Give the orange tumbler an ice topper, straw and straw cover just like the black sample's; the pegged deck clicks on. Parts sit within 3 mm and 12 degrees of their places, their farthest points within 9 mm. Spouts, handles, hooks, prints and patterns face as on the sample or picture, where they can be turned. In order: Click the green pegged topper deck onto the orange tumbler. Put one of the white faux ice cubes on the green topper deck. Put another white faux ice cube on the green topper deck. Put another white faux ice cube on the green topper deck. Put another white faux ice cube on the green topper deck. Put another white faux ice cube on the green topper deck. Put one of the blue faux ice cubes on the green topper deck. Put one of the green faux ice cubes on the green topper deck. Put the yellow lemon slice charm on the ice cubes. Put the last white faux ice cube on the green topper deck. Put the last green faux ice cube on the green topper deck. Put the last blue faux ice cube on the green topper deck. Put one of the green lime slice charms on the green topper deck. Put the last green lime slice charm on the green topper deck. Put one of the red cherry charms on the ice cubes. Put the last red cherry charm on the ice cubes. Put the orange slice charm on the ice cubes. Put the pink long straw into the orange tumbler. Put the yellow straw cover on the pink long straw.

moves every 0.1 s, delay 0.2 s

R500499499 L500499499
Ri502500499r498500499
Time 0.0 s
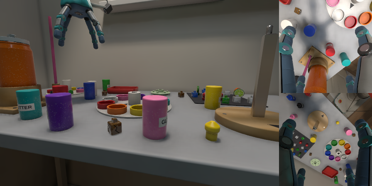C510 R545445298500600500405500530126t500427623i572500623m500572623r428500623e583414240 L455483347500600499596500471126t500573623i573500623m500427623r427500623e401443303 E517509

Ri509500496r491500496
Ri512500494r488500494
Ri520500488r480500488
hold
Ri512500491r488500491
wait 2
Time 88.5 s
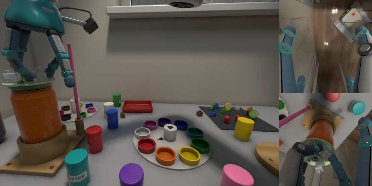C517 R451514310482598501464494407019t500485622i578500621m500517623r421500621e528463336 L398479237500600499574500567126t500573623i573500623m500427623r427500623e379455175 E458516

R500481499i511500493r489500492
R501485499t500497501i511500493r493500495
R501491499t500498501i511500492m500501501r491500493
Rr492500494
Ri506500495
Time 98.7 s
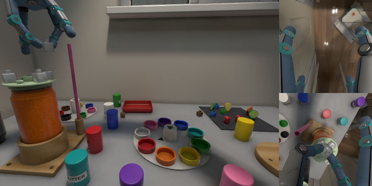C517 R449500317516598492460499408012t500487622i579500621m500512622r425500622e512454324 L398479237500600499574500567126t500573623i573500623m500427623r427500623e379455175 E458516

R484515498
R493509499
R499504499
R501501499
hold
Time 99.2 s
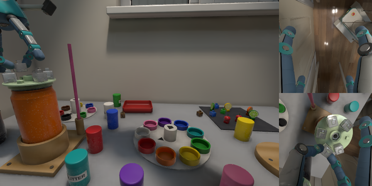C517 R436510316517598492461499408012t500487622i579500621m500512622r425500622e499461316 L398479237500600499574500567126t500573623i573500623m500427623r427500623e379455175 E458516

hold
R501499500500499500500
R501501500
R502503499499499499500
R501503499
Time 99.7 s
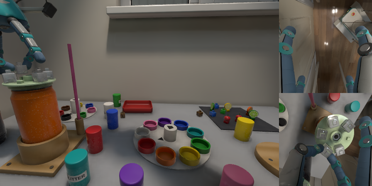C517 R436511316516598493462499407012t500487622i579500621m500512622r425500622e500461316 L398479237500600499574500567126t500573623i573500623m500427623r427500623e379455175 E458516

R501503499
R501504499
R501504500
R501506500
R501507499
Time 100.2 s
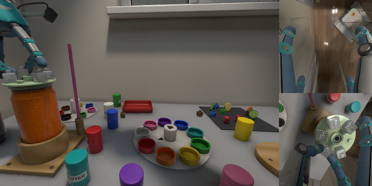C517 R436513316517598492463499407012t500487622i579500621m500512622r425500622e499463316 L398479237500600499574500567126t500573623i573500623m500427623r427500623e379456175 E458516

R501508499i499500500m500473482
R501509500
R501511500i498500501
R501513500
R500499500i498500501m500472480
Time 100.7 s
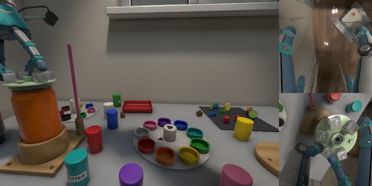C517 R436515316517598492463499407011t500487621i578500621m500512621r425500622e499464317 L398479237500600500574500567126t500573623i573500623m500427623r427500623e379456176 E458516

hold
hold
hold
hold
hold
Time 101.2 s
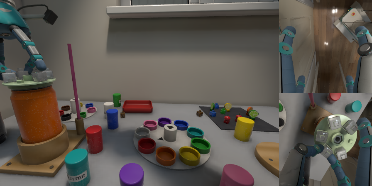C517 R436514316517598492463499407012t500487622i576500622m500512622r425500622e499464316 L398479237500600499574500567126t500573623i573500623m500427623r427500623e379456175 E458516

R501500500t500511494m500483490
R501499500t500501499m500498499
R501499500t500499500m500501500
Rt500497500m500502500
Rt500498500
hold
R501498500t500501500
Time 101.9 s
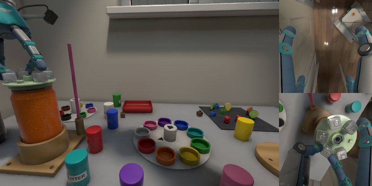C517 R436514316517598492463499407017t500485622i576500622m500515622r425500622e499464316 L398479237500600499574500567126t500573623i573500623m500427623r427500623e379455175 E458516

R501494500
R501489499
R502480495500499501500
R504471490t500498500i501500499m500502500r499500499
R508466483501498501500t500496500i511500494m500504500r490500495
R513465479501496501500t500496501i512500494m500505501r486500492
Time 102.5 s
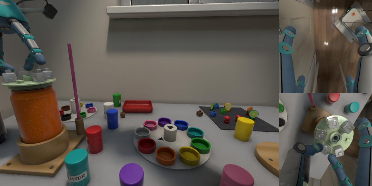C517 R436510315517598492463498407017t500485622i576500622m500515622r425500622e500462316 L398479237500600499574500567126t500573623i573500623m500427623r427500623e379455175 E458516

R523470483500495501500t500497501i511500493r487500493e520480511
R532479490500496501500t500498501i510500493r490500493e529482518
R541488502500496501500i508500493r492500494e538488525
R547494511500495502500i509500493r493500495
R550498515501495502500t500499500r495500496
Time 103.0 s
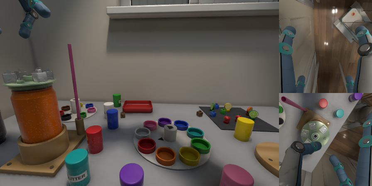C517 R446494307515599494469499405026t500481623i588500615m500520623r411500614e509451321 L398479237500600499574500567126t500573623i573500623m500427623r427500623e379455175 E458516

R552499517501495501500i506500495
R551499517500495501500i503500497
R552499517500495501500i502500498e553501515
R552499517500495501500e554500510
R552499517500495501500e555502506
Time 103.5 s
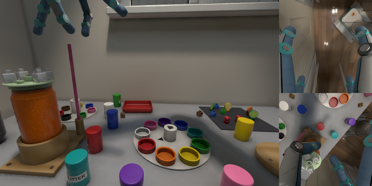C517 R473493316512599496478499402027t500479623i596500609m500520623r404500609e536451335 L398479237500600499574500567126t500573623i573500623m500427623r427500623e379456175 E458516

R551500517500495501500e554504502
R551502517500495501500e554505498
R548507517501495501500e552506494
R545513518501495501500
R543520520500495501500
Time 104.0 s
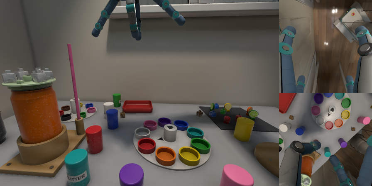C517 R501494325509600498488499401027t500479623i596500608m500520623r404500609e567452337 L398479237500600499574500567126t500573623i573500623m500427623r427500623e379456175 E458516

R540526521500495501500
R539530520500495501500
R539530520500495501500
R538530521500495501500
R538530521500496502500
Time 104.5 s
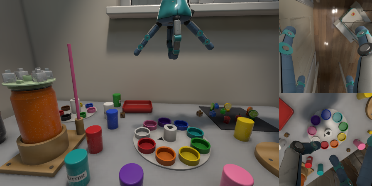C517 R524506337507600499497499400027t500479623i596500608m500520623r404500609e593457330 L398479237500600499574500567126t500573623i573500623m500427623r427500623e379455175 E458516

R538530520500496502500
R538530520501495502500
R538530521501495501500
R539531521500495501500
R538530521500495502500
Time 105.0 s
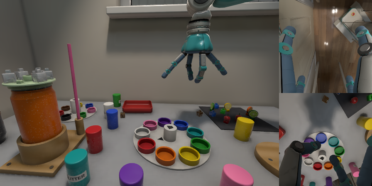C517 R545524348503600499506499400027t500479623i596500608m500520623r404500609e609458319 L398479237500600499574500567126t500573623i573500623m500427623r427500623e379455175 E458516

R538530520500495502500
R535530518500495501500
R530528516500496501500
R522524512500497501500
R514518508
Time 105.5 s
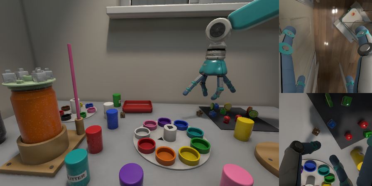C517 R566542360501600499516499401027t500479623i596500608m500520623r404500609e613458314 L398479237500600499574500567126t500573623i573500623m500427623r427500623e379456175 E458516

R507510503
R502504500
R500501500
hold
hold
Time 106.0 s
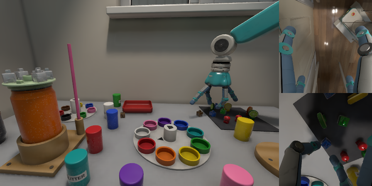C517 R573551364500600499518499402027t500479623i596500608m500520623r404500609e613460315 L398479237500600499574500567126t500573623i573500623m500427623r427500623e379455175 E458516

hold
R500501499
R500505499
R500511498
R500514498501500500500
R500513498
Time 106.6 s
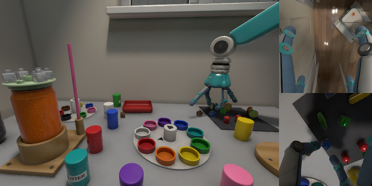C517 R573552364500600499518499402027t500479623i596500608m500520623r404500609e612460316 L398479237500600499574500567126t500573623i573500623m500427623r427500623e379456175 E458516

R500511498
hold
R501500499
Rt500503500m500496500
R500499499t500504500m500495500
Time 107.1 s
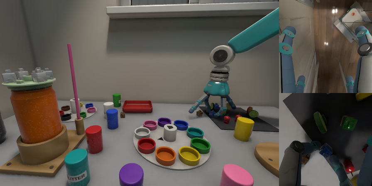C517 R573559363500600500518500402027t500479623i596500608m500520623r404500609e611462318 L398479237500600499574500567126t500573623i573500623m500427623r427500623e379455175 E458516

R500500500t500504500
Rt500504500m500495500
Rt500504500m500496500
Rt500501500m500499499
Rt500508496i498500502m500487493r502500502
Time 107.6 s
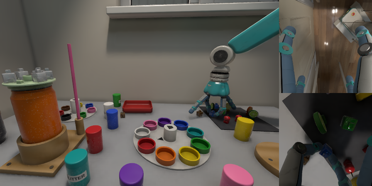C517 R573559363500600500518500402018t500484623i596500608m500515623r404500609e611462318 L398479237500600499574500567126t500573623i573500623m500427623r427500623e379455175 E458516

Rt500516491i495500504m500476485r505500504
Rt500521487m500471479
Rt500520487i495500504m500473480r505500504
Rt500520487i495500504m500473481r505500504
Ri495500504r505500504
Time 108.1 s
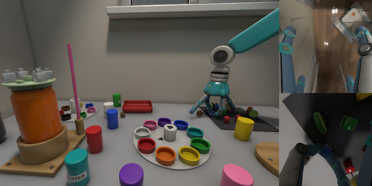C517 R573559363500600500518500402012t500486622i593500612m500512622r408500612e611462318 L398479237500600499574500567126t500573623i573500623m500427623r427500623e379455175 E458516

Ri494500504r506500504
Ri494500504r506500504
Ri494500504r506500504
Ri494500503r506500503
R500495499
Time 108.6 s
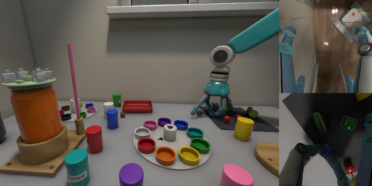C517 R573559363500600500518500402012t500487622i585500617m500512622r415500617e611462318 L398479237500600499574500567126t500573623i573500623m500427623r427500623e379455175 E458516

R500489499
R497481498i496500502r504500502
R493475494500501500500
R483472488500502500500
R474471484500504500500
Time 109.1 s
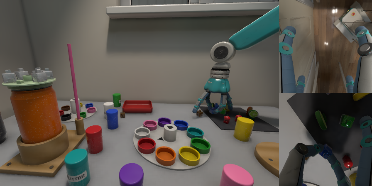C517 R572555363500600500518500402012t500487622i579500620m500512622r421500620e612461317 L398479237500600499574500567126t500573623i573500623m500427623r427500623e379455175 E458516

R467473480500505500500
R462475476500506500500
R459476475500506500500
R458476475500506500500
R458476474500506500500
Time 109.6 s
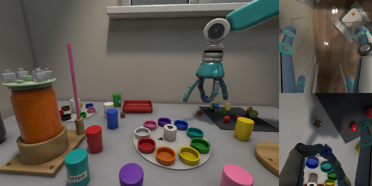C517 R557540353500600501511501401012t500487622i576500622m500512622r424500622e612458315 L398479237500600499574500567126t500573623i573500623m500427623r427500623e379455175 E458516

R458476474500506501500
R459476475499506501500e477501520
R459476475499506500500
R458476475500506500500
R459477474500507500500
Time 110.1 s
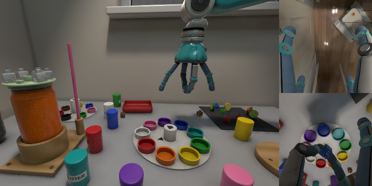C517 R534527339500600500499500400012t500487622i576500622m500512622r424500622e604460324 L398479237500600499574500567126t500573623i573500623m500427623r427500623e379455175 E458516

R459475474500507501500
R458475475500506501500
R459476475500506500500e453491514
R459476475499506500500
R458476475499506501500
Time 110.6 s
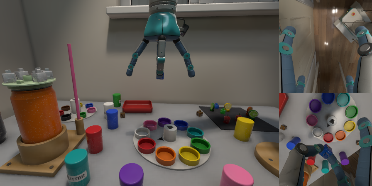C517 R510514325500600501488501401012t500487622i576500622m500512622r424500622e582459336 L398479237500600499574500567126t500573623i573500623m500427623r427500623e379455175 E458516

R458478476500506501500
R456483481500506500500
R453487485500506500500e449491495
R450492490500506501500
R449496494500506501500
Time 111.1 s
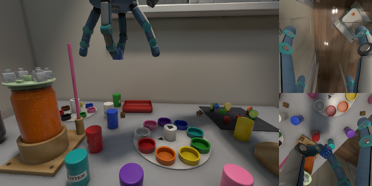C517 R486503313500600500476500403012t500487622i576500622m500512622r424500622e554454339 L398478237500600499574500567126t500573623i573500623m500427623r427500623e379455175 E458516

R449499496500506501500
R453502497500506501500
R463505497500504500500
R474508498500503500500
R486508499
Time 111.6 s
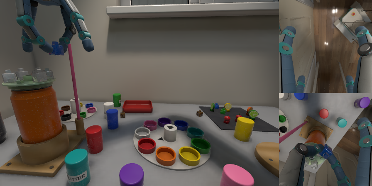C517 R459502309500600500465500406012t500487622i576500622m500512622r424500622e527453333 L398479237500600499574500567126t500573623i573500623m500427623r427500623e379455175 E458516

R495507499
hold
R501500499501500501500
hold
hold
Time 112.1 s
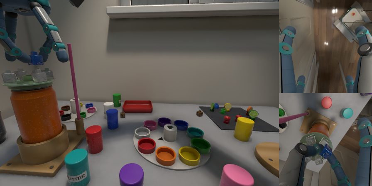C517 R451506309500600500462500407012t500487622i576500622m500512622r424500622e520456330 L398479237500600499574500567126t500573623i573500623m500427623r427500623e379455175 E458516

R501499500
R500500501500501499500t500520486i499500500m500474482r501500500
R499502502e497498498
R499503501501501499500
R500503501501501499500
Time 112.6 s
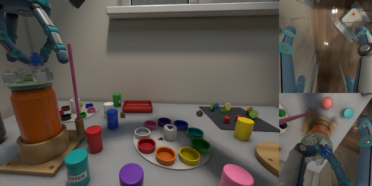C517 R451507309501600500461500408012t500487622i575500622m500512622r425500622e520456330 L398479237500600499574500567126t500573623i573500623m500427623r427500623e379456175 E458516

R500504500
R500505499t500519488m500472481
R501504499
R501505499
R501507500
